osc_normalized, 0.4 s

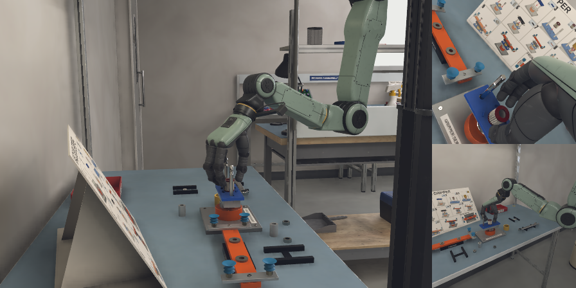R 486 307 118, -1 0 -100, 74 67 -1, 43, tips 19 25 148, 31 87 150, 9 87 150, -14 48 79. Base. Camera 425 1383 389, 9 -98 -17, -100 -9 -1

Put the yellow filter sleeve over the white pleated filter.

[0.027, -0.110, 0.204, 0.002, -0.003, -0.115, 0.03, 0.000, -0.022, 0.000, 0.000, 0.021, 0.000, 0.000, 0.018, 0.000, 0.000, 0.001, 0.007, 0.000, 0.000, 0.000]
